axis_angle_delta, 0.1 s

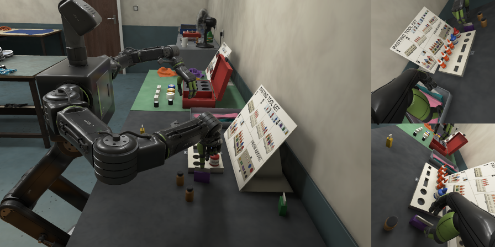R 468 -154 93, -2 1 -100, 25 97 1, 34, tips 15 22 125, 24 71 125, 6 72 126, -10 40 66, -21 39 60. L 411 310 174, 1 0 -100, -78 63 -1, 43, tips 15 -17 124, 23 -76 126, 7 -76 126, -10 -40 66, -21 -39 60. Base. Camera 377 -928 620, 3 90 -44, 100 -2 2

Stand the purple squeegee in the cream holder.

right position: -0.1 0.0 -2.1; rotation: -0.75 -0.66 0.02 0.3; gripper: 3.4; thumb: 0.0 0.0 0.0; index: 0.0 0.0 0.1; middle: 0.0 0.0 0.0; ring: 0.0 0.0 0.0; little: 0.1 0.0 0.0
left position: 0.0 0.0 0.0; gripper: 4.4; thumb: 0.0 0.0 0.0; middle: 0.0 0.0 0.0; ring: 0.0 0.0 0.0; little: 0.0 0.0 0.0
base: 0.0 0.0 0.0
